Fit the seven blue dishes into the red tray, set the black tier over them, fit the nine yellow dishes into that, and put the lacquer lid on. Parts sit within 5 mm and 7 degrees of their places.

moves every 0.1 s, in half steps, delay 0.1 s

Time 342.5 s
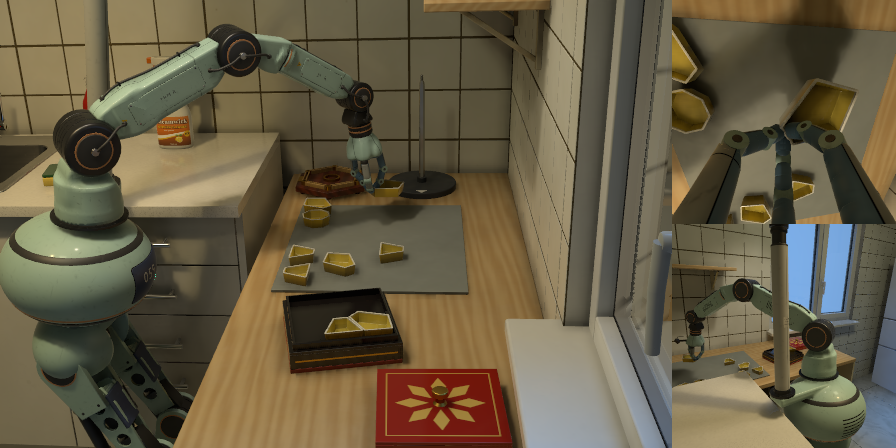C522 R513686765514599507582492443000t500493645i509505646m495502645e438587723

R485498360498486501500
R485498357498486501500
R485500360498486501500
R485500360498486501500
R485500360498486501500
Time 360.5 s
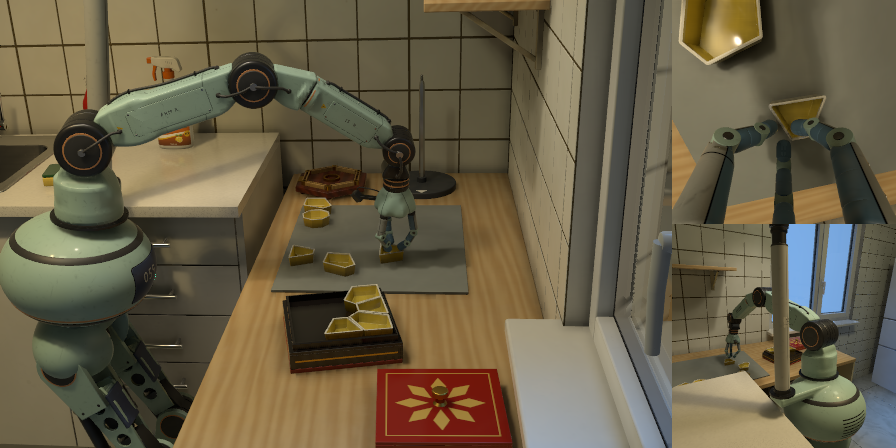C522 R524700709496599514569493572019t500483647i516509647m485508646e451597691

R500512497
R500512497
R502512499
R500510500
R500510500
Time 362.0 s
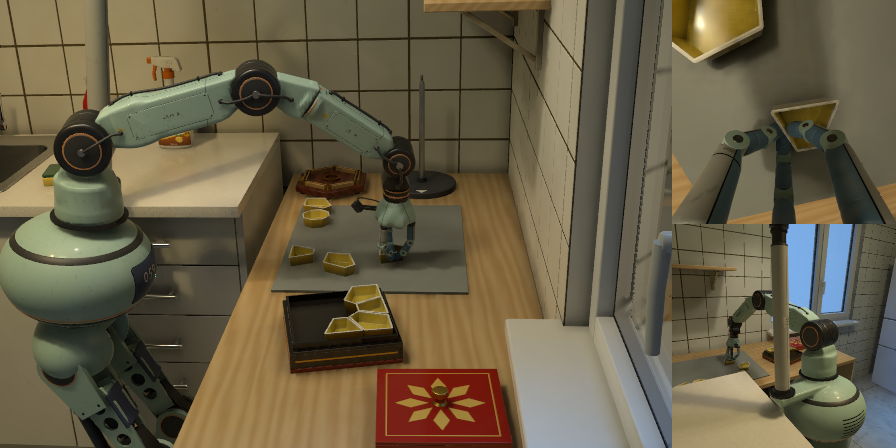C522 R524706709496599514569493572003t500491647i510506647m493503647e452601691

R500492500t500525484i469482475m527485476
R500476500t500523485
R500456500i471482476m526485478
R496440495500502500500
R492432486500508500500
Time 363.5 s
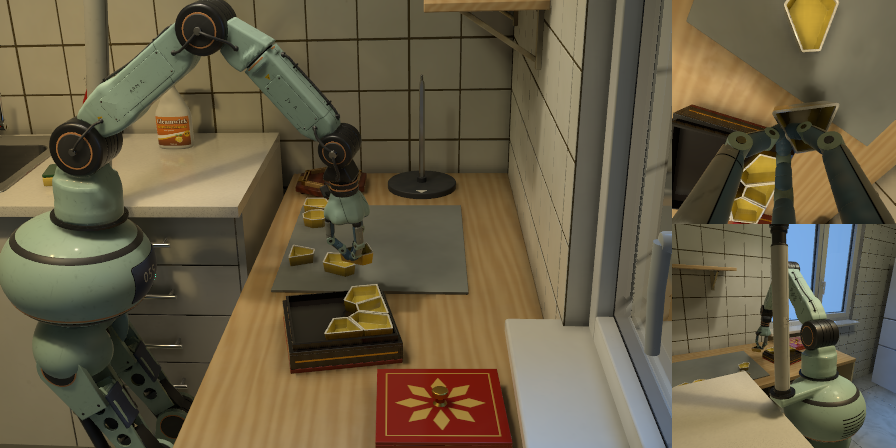C522 R498686663507599510600494492000t500494646i508506647m494503646e433564670

R439502395500558500500
R448506414502550499500
R462510438502536499500
R480514465500518500500
R492514486500508500500i472482477
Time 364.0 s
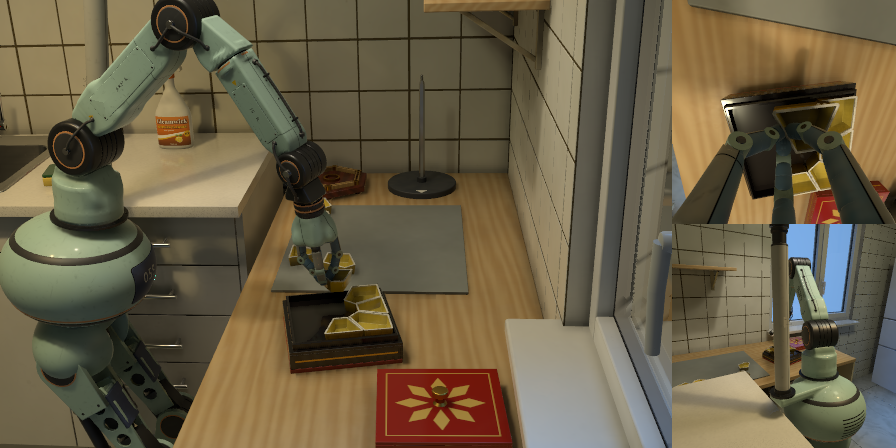C522 R484687640512599508586494450000t500494646i508506647m494503646e425560659

hold
R500500500498500501500
hold
R500500500
hold
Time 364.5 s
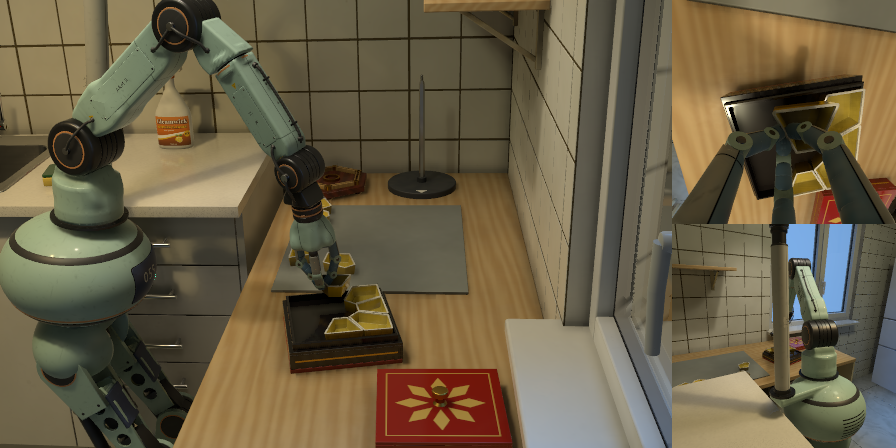C522 R484688639512599507585494448000t500494646i508506647m494503646e426560658

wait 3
R500502500502498499500
R502504499504496499500
R500506497506494498500
R499508498506492498500
R499508498503494498500
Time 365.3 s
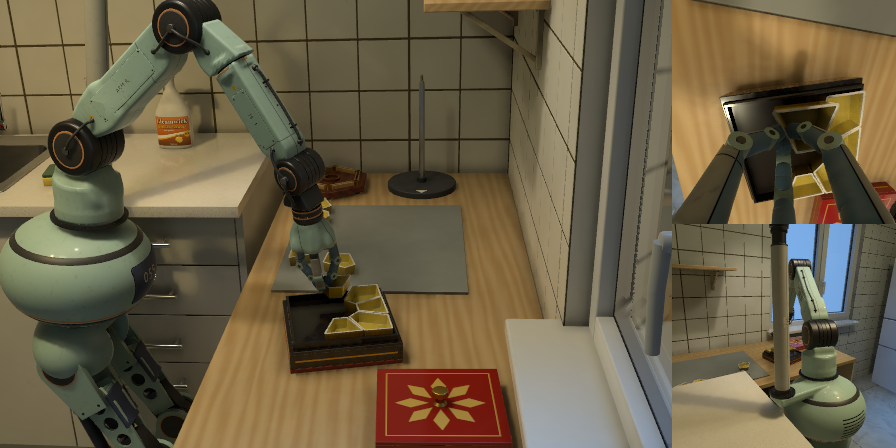C522 R484689639512599510587494450000t500494646i508506647m494503646e426561657

R500508500
R500510500
R500510500
R500510500
R498510501
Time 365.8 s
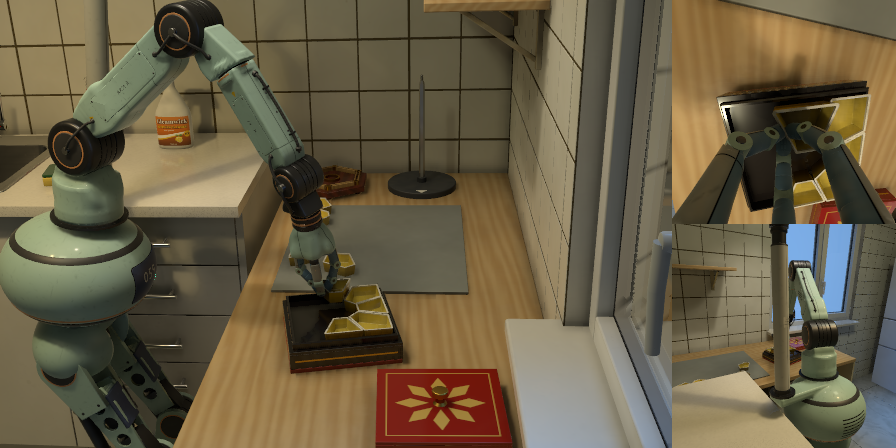C522 R484692638513598512588494452000t500494646i508506647m494503646e427563656

R498510501
R500510500
R500510500
R500510500
R500510500
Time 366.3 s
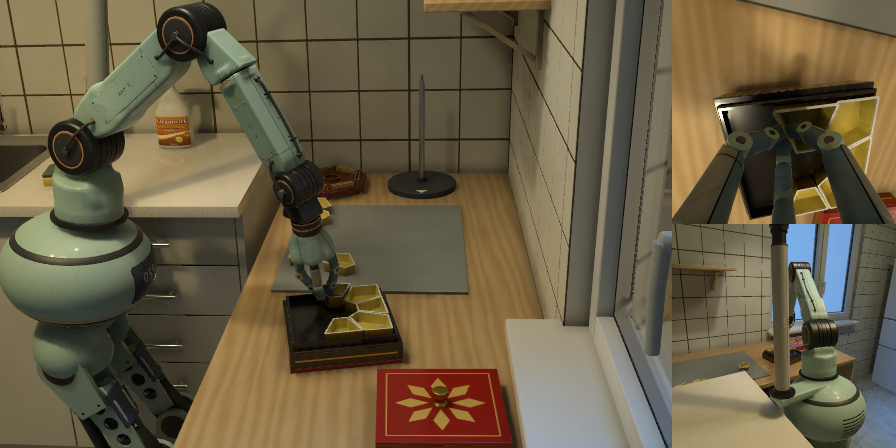C522 R484695639513598512588494453000t500494646i508506647m494503646e428564655

R500510500
R500508500
hold
R500500500
hold
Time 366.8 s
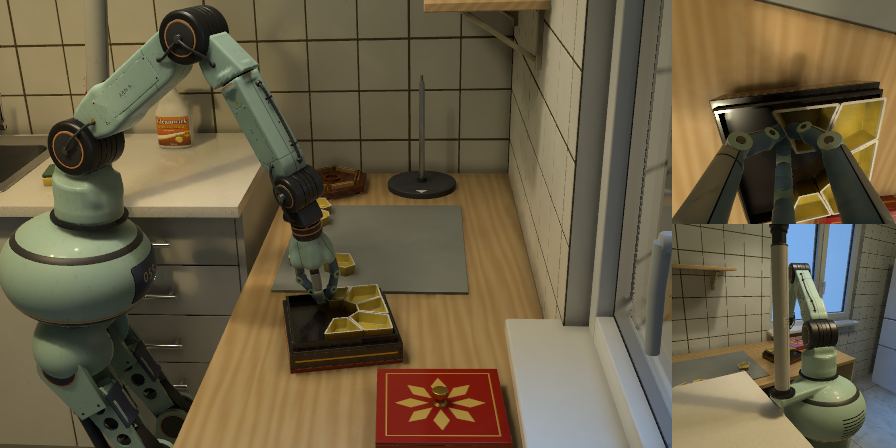C522 R484697639513598512588494452000t500494646i508506647m494503646e429566655

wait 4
Rt500519488i477485482m522488483
Rt500507496i491494495m509495495
Rt500499500i501500500m499500500
Rt500497500i502501500m498501500
Rt500496500i504502500m496503500
Rt500492500i506503499m494504500
Rt500491500i506503499m494505500
Rt500494500i503501499
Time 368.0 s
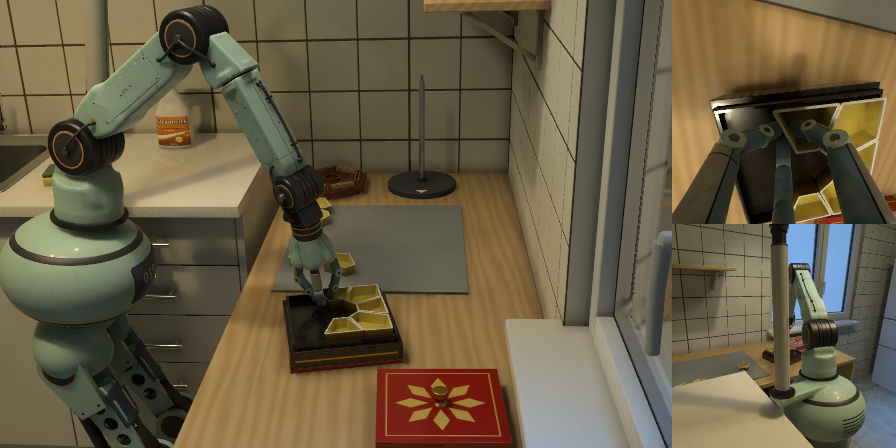C522 R484697639513598512588494452012t500487647i514509647m489506646e429566655

Rt500498500
Ri499499500
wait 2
R500494500
R500484500
R498468501
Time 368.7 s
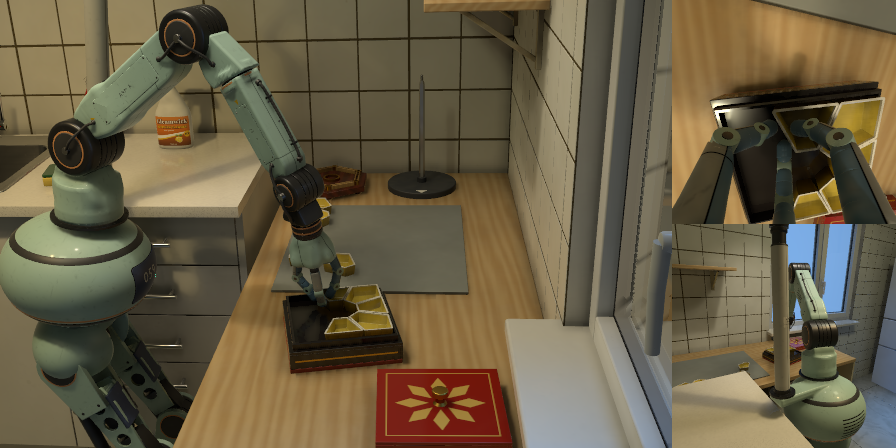C522 R484696639513598512588494453018t500483647i515509646m486509646e429565655

R498456504
R499460521
R496474546501504502500
R491488586501508502500
R485496618498512501500
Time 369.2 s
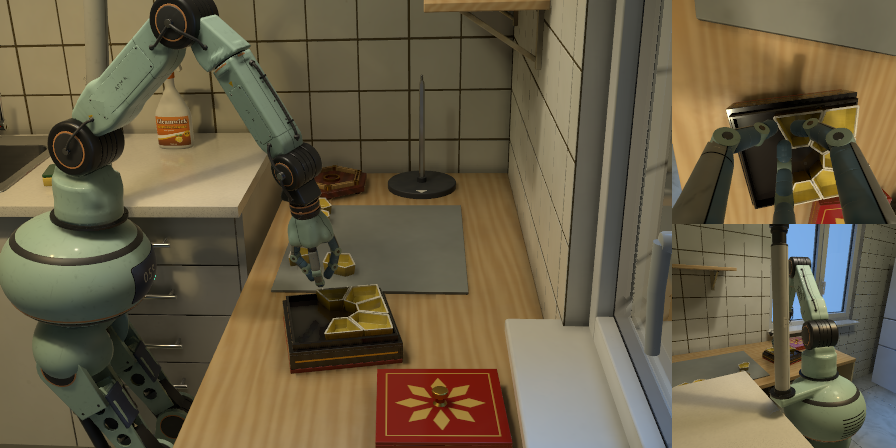C522 R483687646513598512587494451018t500483647i515509646m485509646e425559659

R482498643498514501500
R480498653498516501500
R479500656500516500500
R482500656500516500500
R482500656500516500500
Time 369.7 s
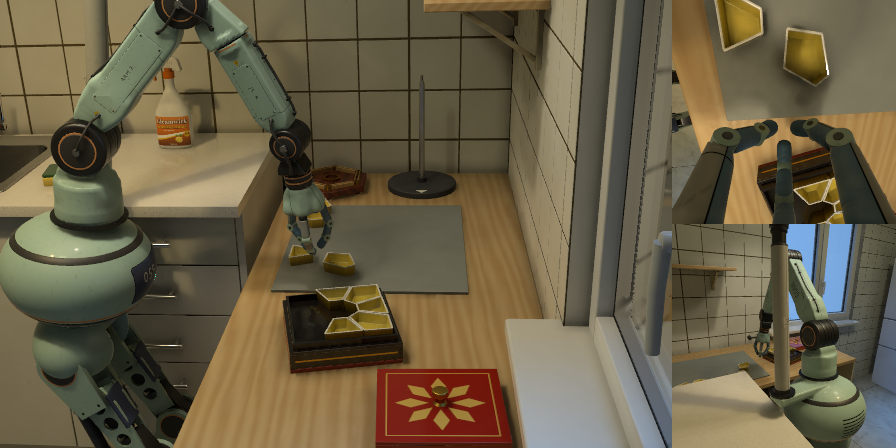C522 R478687685514599508579494439018t500483647i515509646m485509646e422553679

R480500657500516500500
R480500657501516502500
R480500657501516502500
R480502657500516500500
R481504654500516500500
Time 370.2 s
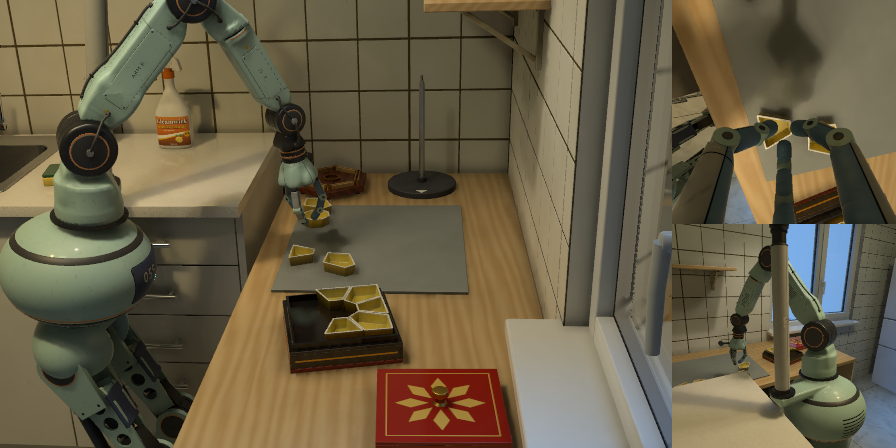C522 R473687728514599504569493428018t500483647i515509646m485509646e420553700

R482520656501516502500
R481536649503516500500
R485548631502514499500
R487552604502510499500
R492540565500506500500
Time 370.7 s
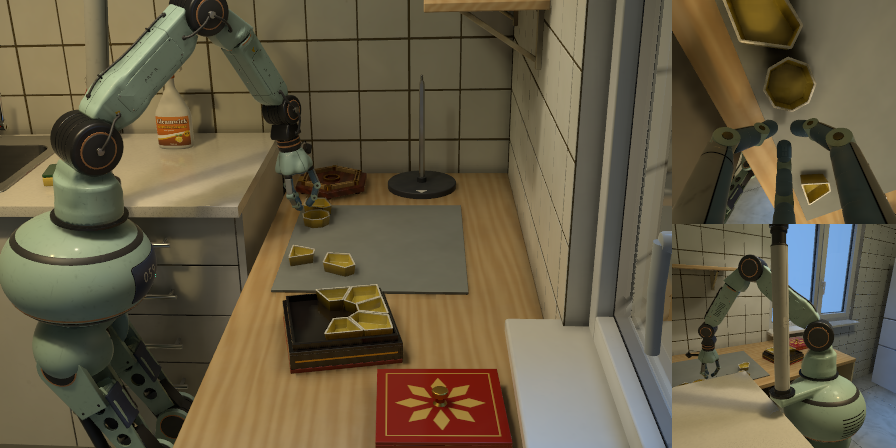C522 R468695767515599501559492420018t500483647i515509646m486509646e421564724

R497524532
R500510510
hold
hold
hold
